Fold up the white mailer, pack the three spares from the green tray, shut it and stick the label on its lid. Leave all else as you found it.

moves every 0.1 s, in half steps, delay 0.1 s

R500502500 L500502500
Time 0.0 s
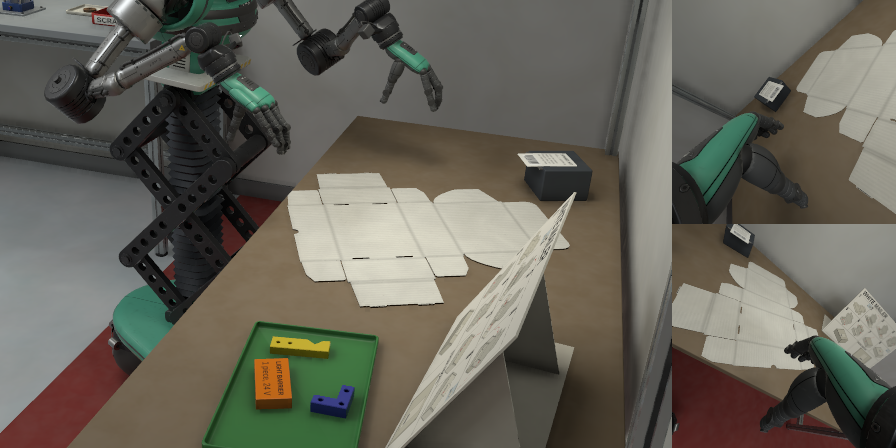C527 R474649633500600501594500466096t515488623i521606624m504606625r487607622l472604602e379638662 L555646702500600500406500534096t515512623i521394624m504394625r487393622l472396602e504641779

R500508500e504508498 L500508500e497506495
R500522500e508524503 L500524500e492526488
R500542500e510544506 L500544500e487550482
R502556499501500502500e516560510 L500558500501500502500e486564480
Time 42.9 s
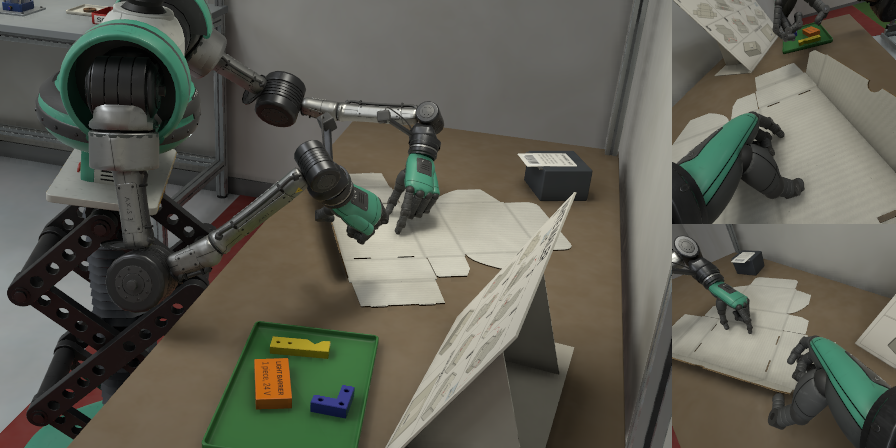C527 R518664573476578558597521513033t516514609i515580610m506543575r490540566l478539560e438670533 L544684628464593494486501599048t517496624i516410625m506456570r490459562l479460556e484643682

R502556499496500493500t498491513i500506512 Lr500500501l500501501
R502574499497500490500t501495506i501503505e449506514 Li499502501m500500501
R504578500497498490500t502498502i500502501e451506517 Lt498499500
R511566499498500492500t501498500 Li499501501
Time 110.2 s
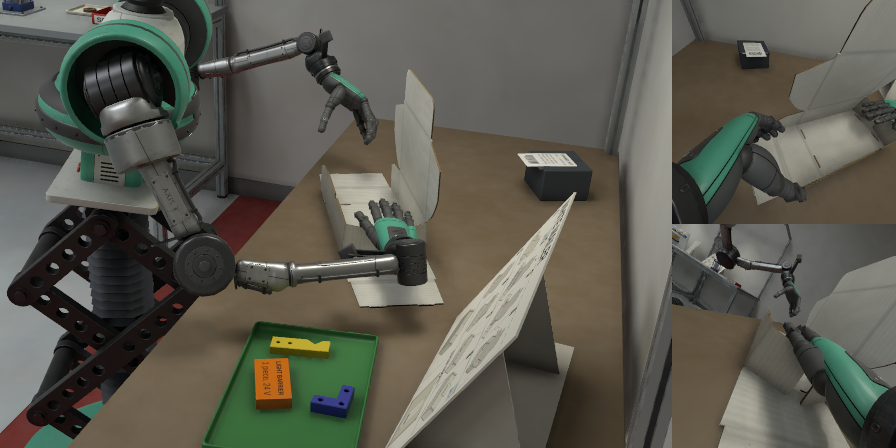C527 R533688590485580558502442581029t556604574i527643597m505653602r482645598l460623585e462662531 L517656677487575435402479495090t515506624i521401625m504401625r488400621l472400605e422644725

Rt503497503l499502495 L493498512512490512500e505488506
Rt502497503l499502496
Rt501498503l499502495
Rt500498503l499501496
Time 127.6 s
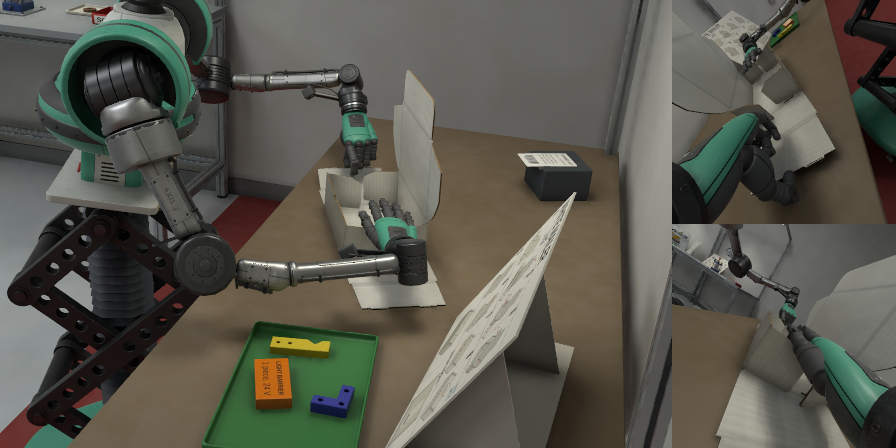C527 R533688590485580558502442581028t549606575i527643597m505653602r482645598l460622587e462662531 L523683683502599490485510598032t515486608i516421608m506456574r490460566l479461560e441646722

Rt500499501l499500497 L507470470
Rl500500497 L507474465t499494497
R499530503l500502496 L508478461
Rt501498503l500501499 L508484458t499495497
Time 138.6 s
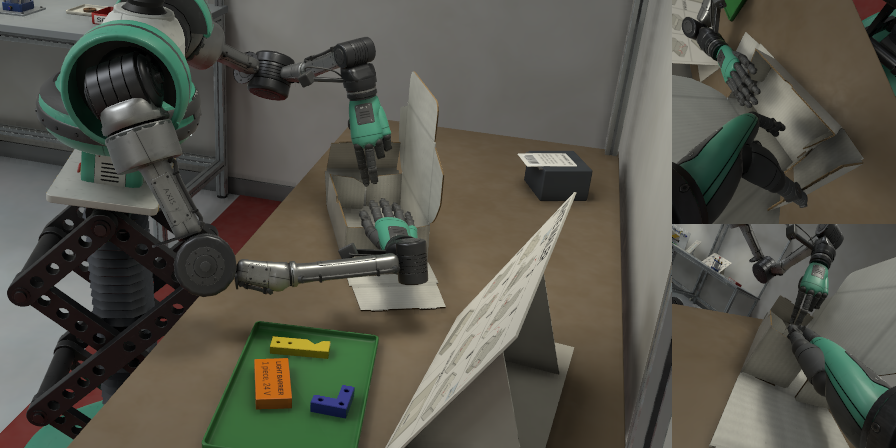C527 R533688590486581557502442582028t549606574i527643597m505653602r482645598l460622586e462662531 L528658643520585548489453588096t515512623i523397625m506398626r490459563l479461559e477637705

Rt502498502l499500497 L504498507494500501500t500492501i500507500m500510499
Rt500498502 L503490519486498503500t500486501i500511500m500512500
Rt501497503l499498500 L501474539469498504500t500487500i500510499m500513500
Rt504496504l499502496 L500460560454498507500t500488500i500510500m500512501
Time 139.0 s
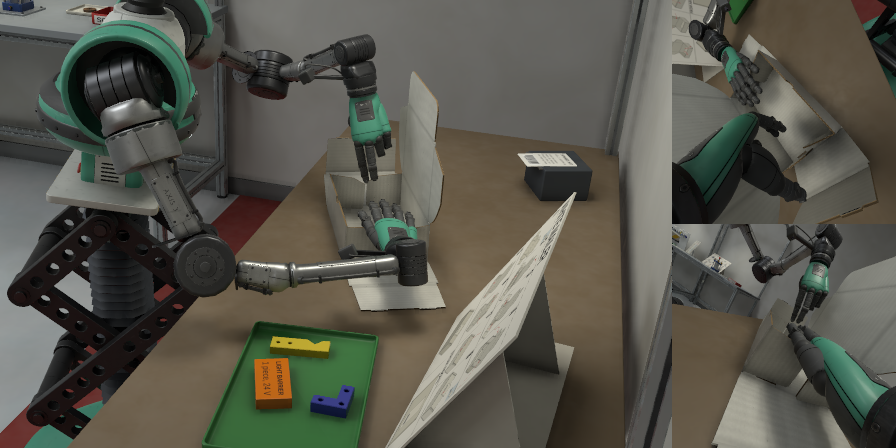C527 R533688590485580557502442582027t550607573i527643597m505653602r482645598l460622584e462662531 L528657644519587544489457590085t515504624i523404626m506404625r490460566l479461560e476637707

Rt506495504l499500500 L500452582442496508500t500497500i500502500m500503500
Rt506496505 L497452595438496510500t501486500i500509500m500507499r500500499l500500498
Rt504496505 L496474611450496511500t500496500i500503500m500502500r500500501l501500500
Rl500499503 L494500621469498513500t500491500i500504500m500505500r500500499l500500499
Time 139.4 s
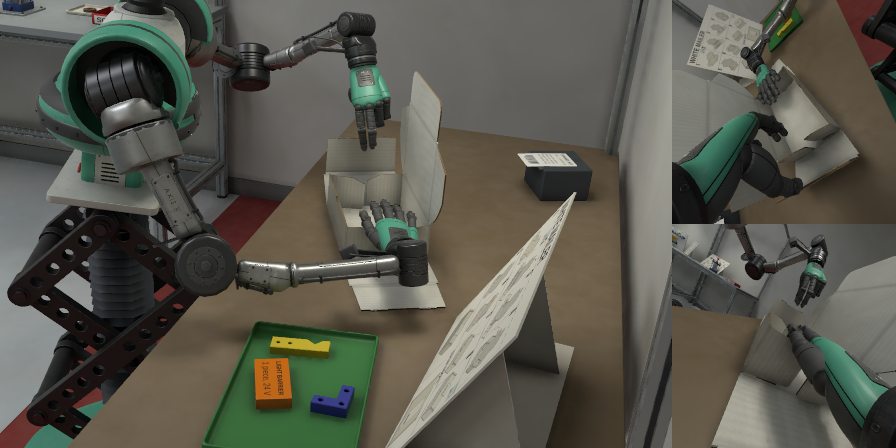C527 R533688590484580557503442582028t551606573i527643597m505653602r482645598l459624582e463662531 L527648657514598511489491599066t515493624i523412625m506413625r490460566l478461560e462636720

Rt502496505 L492522629483500515500t500503500m500500501r500500501l500500501
Rt502496504 L490530630488500517500t500503500
Rt504496504l500498503 L492544611489500514500m500499500
Rt503496503l500498502 L495558580491500509500
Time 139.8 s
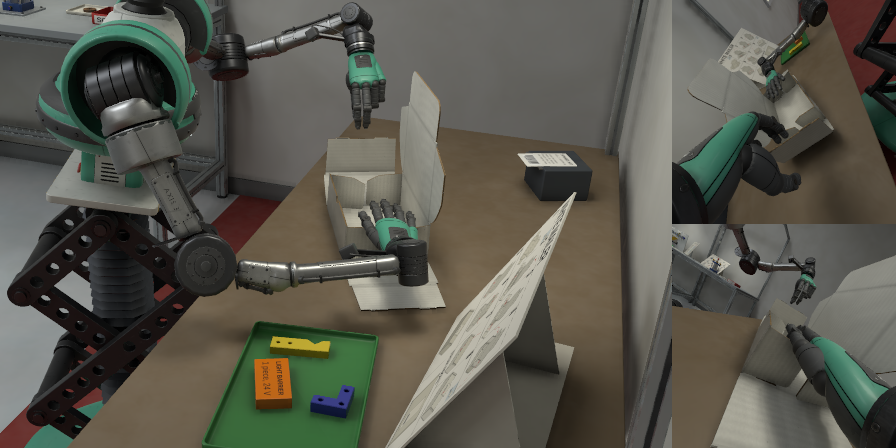C527 R533688590484580558503442582028t551605575i527643597m505653602r482645598l460624583e463662531 L525649681506600494488507599058t515489624i523416625m506416626r490460566l478461560e449633728

Rt504497503l500498502 L497558548494500505500
Rt503497503l500498502 L499548525496500502500
Rl500499501 L502530508
Rt502498503
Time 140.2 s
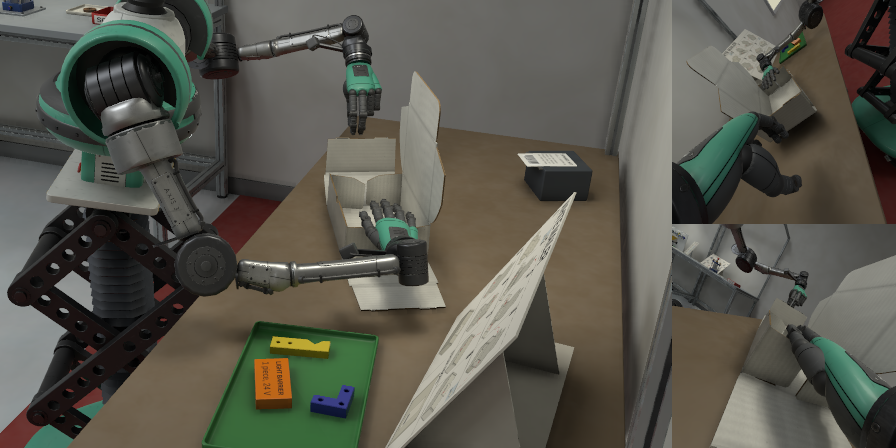C527 R533688590484580557503442582028t550605574i527643597m505653602r482645598l460623585e463662531 L523659693502599488488512599060t515491624i523416625m506416625r490460566l478461560e444634729

Rt501498503l499500501 L504506498501500502500
hold
Rl499499502
Rt501498502l499497503
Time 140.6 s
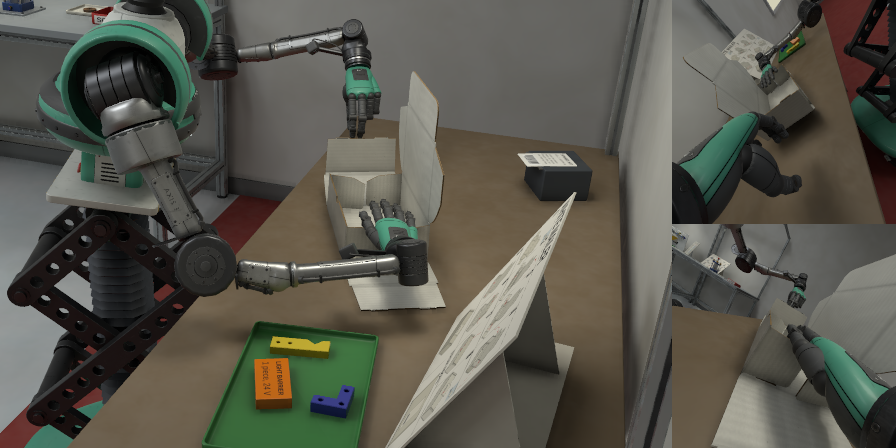C527 R533688590484580557503442582028t549606574i527643597m505653602r482645598l460624584e463662531 L523660693502599488488512599060t515491624i523416625m506416625r490460566l478461560e444634729

R496528500
R496524500l499498502
R496520502t503498503l499499502
R498518501t504498502
R498518501t503499502
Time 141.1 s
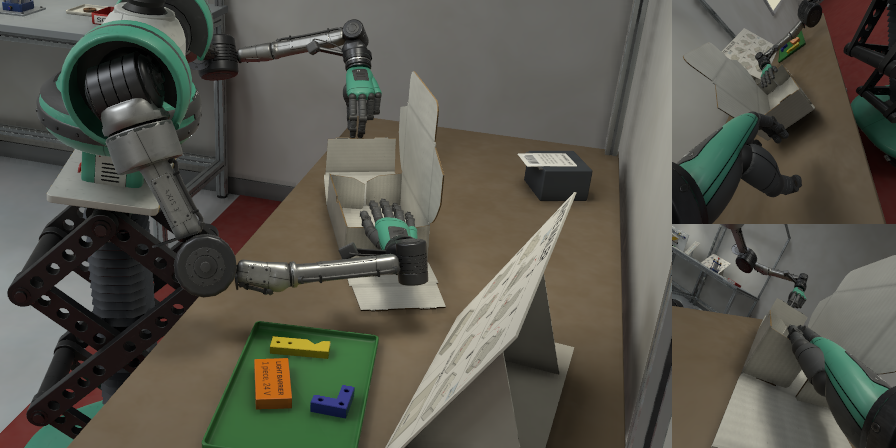C527 R533688590484580557503442582028t548606575i527643597m505653602r482645598l460623585e462662531 L524660693501599488488512599060t515491624i523416625m506416625r490460566l478461560e444634729

R498518501t502499501l500498502
R498516501l501496504
hold
Rt502498501l500499500
Rl499501499
Rt502499501l499502498
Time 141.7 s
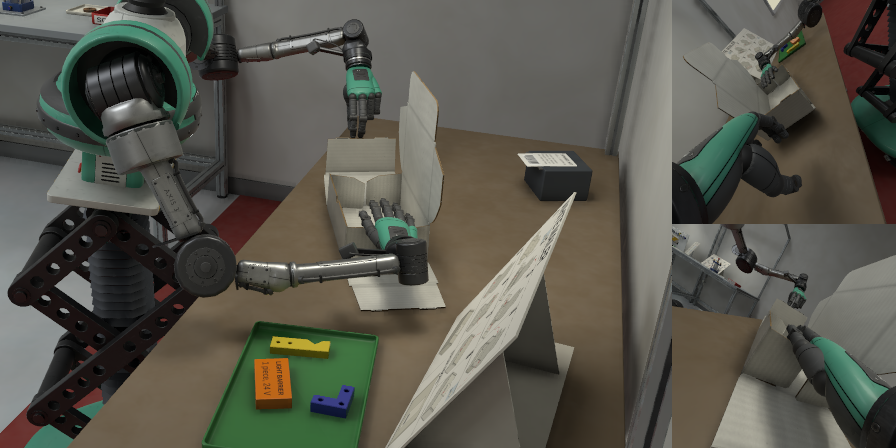C527 R533687590484580557503442582028t549605575i527643597m505653602r482645598l461620588e462662531 L524660693501599488488512599060t515491624i523416625m506416625r490460566l478461560e444634729

Rl499502498
Rt502500500
hold
hold
R498516501t502499501
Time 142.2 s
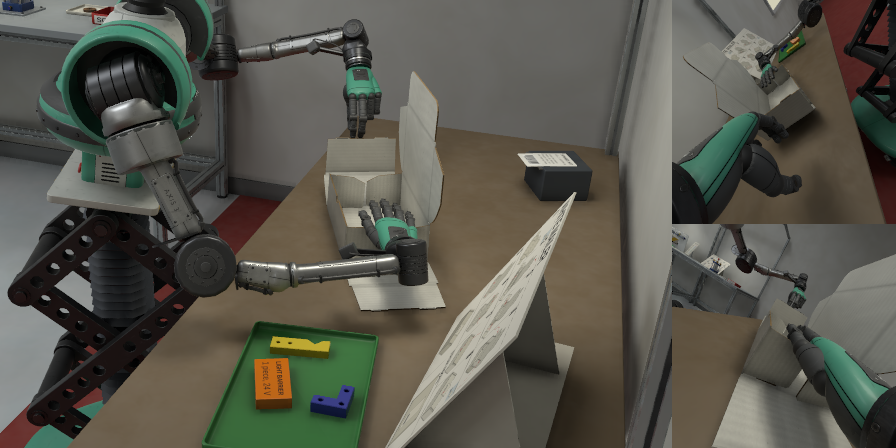C527 R533688590484580557503442582028t550606574i527643597m505653602r482645598l460623584e462662531 L524660693501599488488512599060t515491624i523416625m506416625r490460566l478461560e444634729

R498522501
R498526501t502498501
R498528501t501499501
Rt500499502l500498501
R498530501t500499502l500498502
Rt500498503
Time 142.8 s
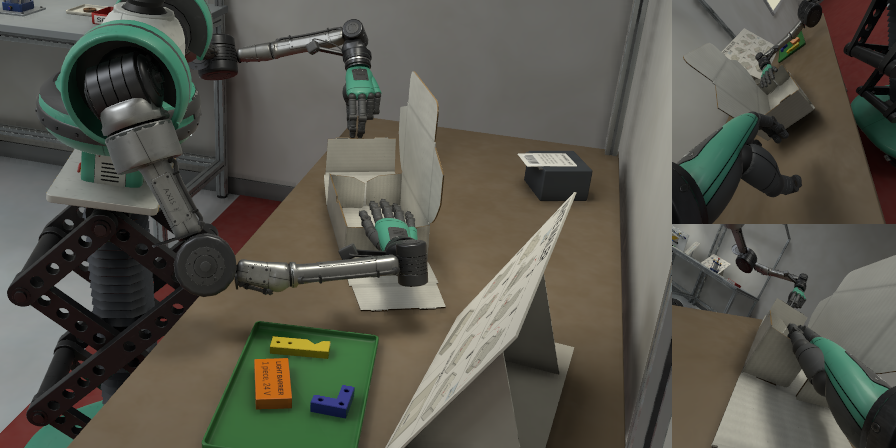C527 R533688590485580558503442581027t549607573i527643597m505653602r482645598l460623584e462662531 L523660693501599488488512599060t515491624i523416625m506416625r490460566l478461560e444634729

Rt501498503l499500500
R496530502t501498504l499499501
hold
Rt501497504l499499501
Rt501496504
Rt502496505
Rt505495505l500498503
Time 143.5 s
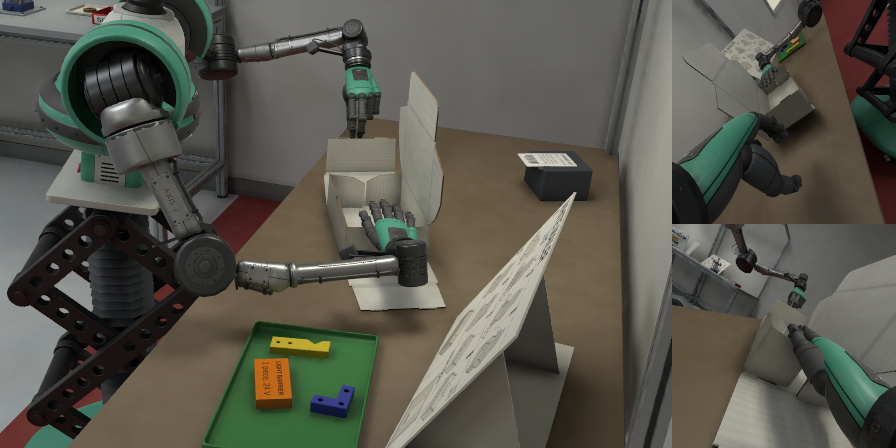C527 R533688590484580558503442581027t548606573i527643597m505653602r482645598l460623584e462662531 L523660693501599488488512599060t515491624i523416625m506416625r490460566l478461560e444634729

Rt505496505 L503516496498500501500
Rl500499502 L505532493496500500500
Rt503497504l500498503 L506554481491500500500
L508566467486500498500
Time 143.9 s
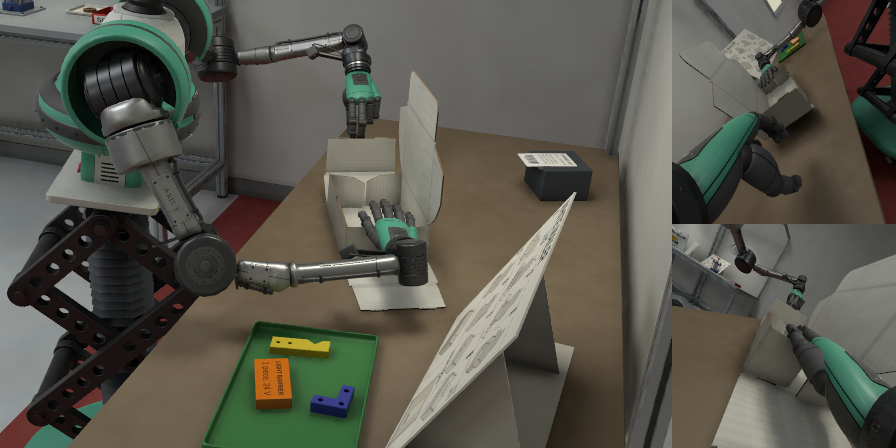C527 R533688590484580557503442582028t551605574i527643597m505653602r482645598l460623585e463662531 L524664692502599486488514598060t515491624i523416625m506416625r490460566l478461560e443635729

L509560446481500498500
Rt501498503l499499501 L512542429480500496500
Rl499498502 L512520425478500495500
Rt502497503 L511508428477498494500
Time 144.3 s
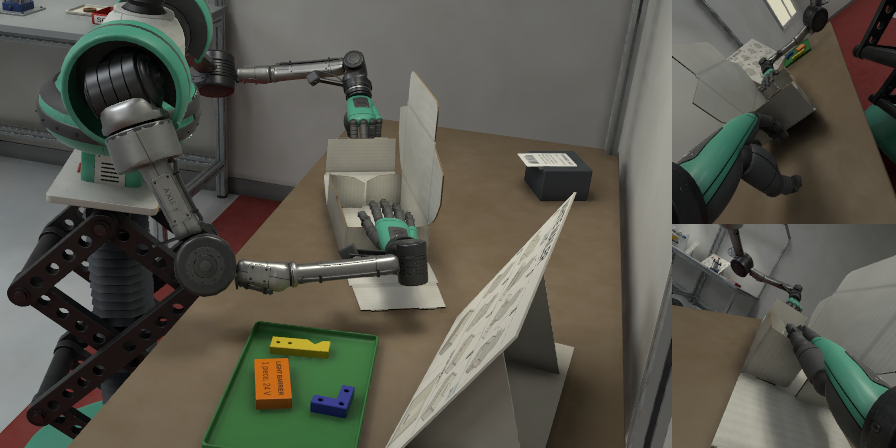C527 R533688590485580558502442582028t551605575i527643597m505653602r482645598l460623585e462662531 L525673680503596473489527596060t515491624i523416625m506416625r490460566l478461560e443643724

Rt503497503l499499501 L510500433472496489500
L509498431468494484500m500499500
Rt502498503 L508492434463492483500
L508486438459492480500
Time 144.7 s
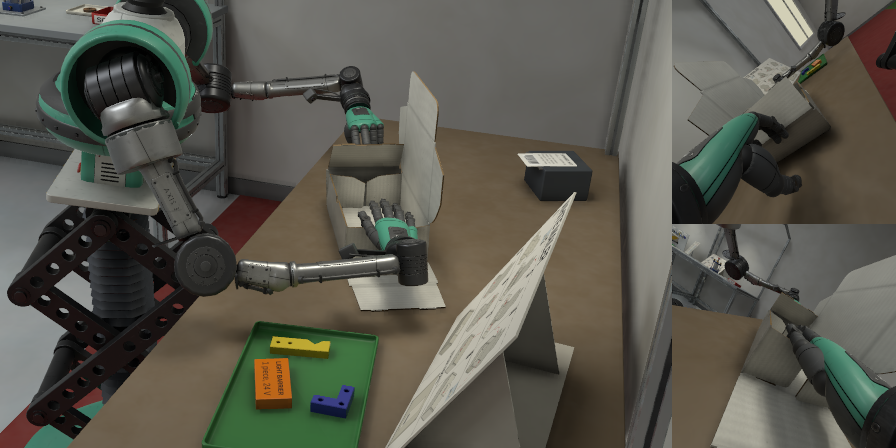C527 R533688590485580557503442582028t551605575i527643597m505653602r482645598l460623585e462662531 L527672666512588455489547588060t515491624i523416625m506417625r490460566l478461560e441650719

Rt503497503 L506482457464492482500
L505484473473492486500i500498500m500498500
L505492487485494492500i501496500
Rt505496503
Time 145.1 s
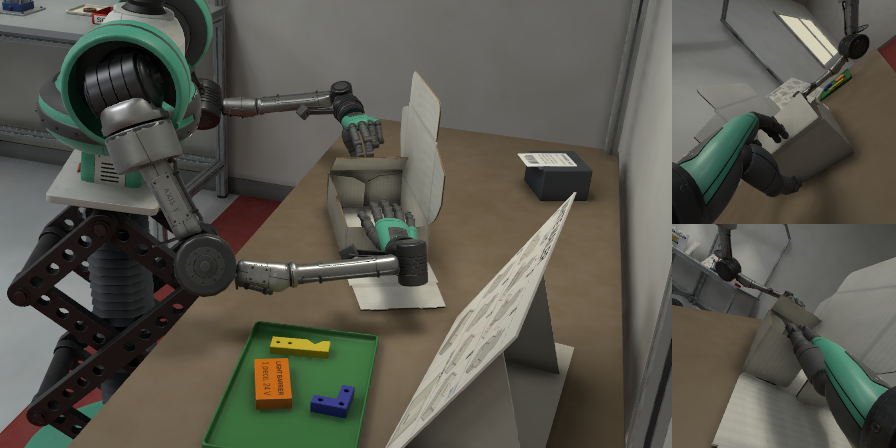C527 R533688590485580558503442581028t551605574i527643597m505653602r482645598l460623585e462662531 L527667658524574437491566575060t515491624i523416625m506415625r490460566l478461560e436657712

Rt504496503
Rt505496503 Lm500501500
Rl500498502
Rt504497503 L503500496499500498500i500501500
L503492488494496496500
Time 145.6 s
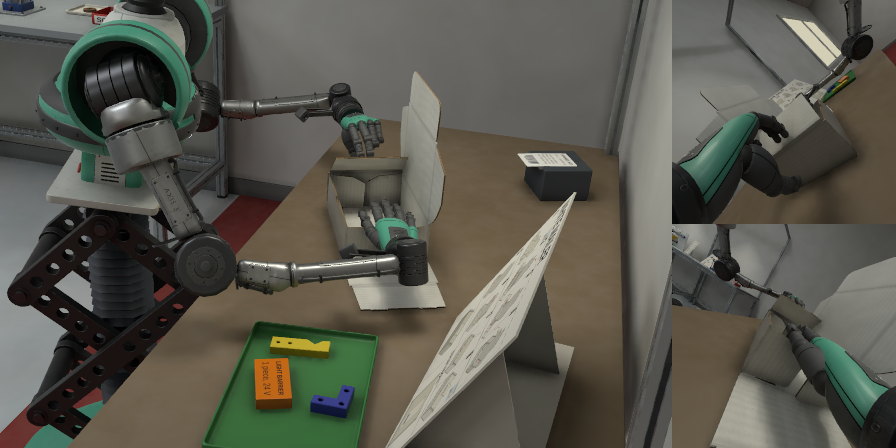C527 R533688590485580557503442582028t551605574i527643597m505653602r482645598l460623585e462662531 L528667657525573436491567574060t515491624i524415625m506416625r490460566l478461560e435658711

Rt503497503l500499501 L505486473490494494500
L505486455488490490500
Rt502497503 L506498448494488487500
Rt502498503l499499501 L503522456509486487500i499499500
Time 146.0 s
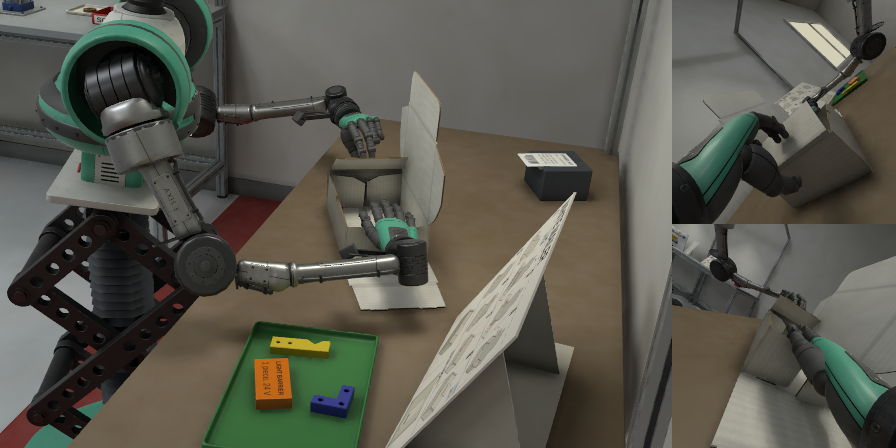C527 R533688590484580557503442582028t550605574i527643597m505653602r482645598l461622585e462662531 L528664651532567433491572569060t515491624i524416625m506416625r490460566l478461560e433661708

Rt502498503 L503540470523488489500
Rt502498503 L500548478536494496500
L500546482537498502500e506478530
L498538487530500503500
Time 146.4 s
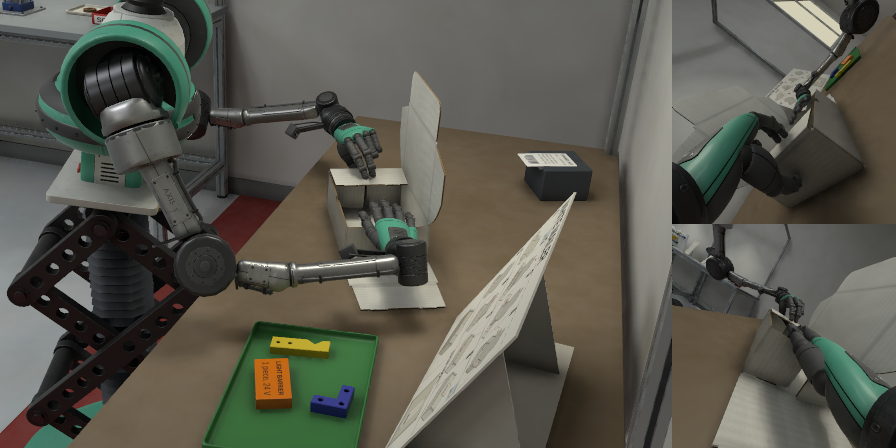C527 R533688590484580557503442582028t549606574i527643597m505653602r482645598l460622585e462662531 L528671646540575448491560579061t515491624i523415625m506416625r490460566l478461560e430662707

L497528495521500503500i501501500
Rt501498503l499499502 L499516498
Li501503500
hold
